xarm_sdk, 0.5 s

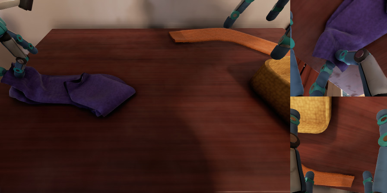R 381 -222 887, 0 -1 -100, 47 88 -1, 126, tips 0 -73 123, 73 0 123, 0 72 123, -73 0 123. L 356 259 812, 1 0 -100, 10 -99 1, 0, tips 0 3 120, 81 0 119, 0 -11 122, -81 0 119. Base. Head 0 51. Camera 153 0 989, 63 0 -78, 0 -100 0
right.set_servo_cartesian([380.5, -221.9, 887.1, -179.5, 0.2, 152.2])
right.set_gripper_position(850)
right.move_thumb(0.0, -73.3, 123.4)
right.move_index(72.6, 0.0, 123.4)
right.move_middle(0.0, 72.5, 123.0)
right.move_ring(-73.1, 0.0, 122.9)
left.set_servo_cartesian([355.8, 259.2, 811.8, 179.7, -0.4, 5.7])
left.set_gripper_position(1)
left.move_thumb(0.0, 2.9, 120.1)
left.move_index(81.1, 0.0, 119.2)
left.move_middle(0.0, -10.7, 122.2)
left.move_ring(-81.0, 0.0, 119.1)
base.move(0.0, 0.0, 0.0)
head.move(-0.1, 51.0)

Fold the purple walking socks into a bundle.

right.set_servo_cartesian([380.5, -221.8, 886.5, -179.4, 0.2, 152.2])
right.move_thumb(0.0, -72.6, 123.7)
right.move_index(72.7, 0.0, 123.0)
right.move_middle(0.0, 72.4, 123.1)
right.move_ring(-72.5, 0.0, 122.6)
left.set_servo_cartesian([361.2, 185.6, 876.3, 179.6, -0.4, -4.5])
left.set_gripper_position(0)
left.move_thumb(0.0, -4.7, 115.2)
left.move_index(81.4, 0.0, 119.0)
left.move_middle(0.0, 3.6, 113.8)
left.move_ring(-81.1, 0.0, 119.0)
base.move(-0.2, 0.0, 0.0)
